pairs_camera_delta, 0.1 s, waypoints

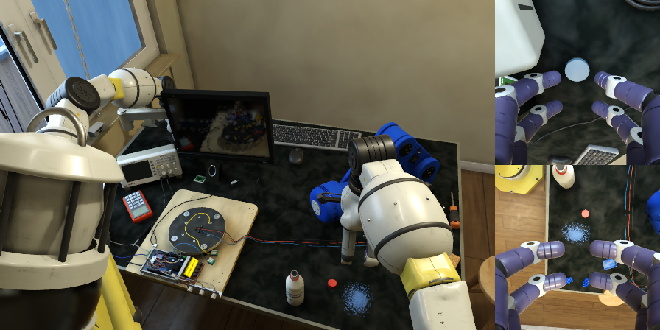R 306 225 1096, 10 73 67, 21 -67 71, 37, tips 29 -31 211, 29 31 211, -29 32 211, -29 -32 210. L -243 -88 1832, 34 69 64, -1 -67 74, 57, tips 29 41 234, 29 -41 235, -29 -41 234, -29 41 234. Camera 1202, -10 -74 -67

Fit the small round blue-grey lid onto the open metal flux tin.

R: position x=+1 y=+0 z=+1 grip=+1 thumb thumb_x=+0 thumb_y=+1 thumb_z=+0 index index_x=+0 index_y=+0 index_z=+0 middle middle_x=+0 middle_y=+0 middle_z=+0 ring ring_x=+0 ring_y=+1 ring_z=+0 | L: position x=-2 y=-96 z=-74 rotation rx=-0.3 ry=+0.0 rz=+0.2 thumb thumb_x=+0 thumb_y=+0 thumb_z=+0 index index_x=+0 index_y=+0 index_z=+0 middle middle_x=+0 middle_y=+0 middle_z=+0 ring ring_x=+0 ring_y=+0 ring_z=+0
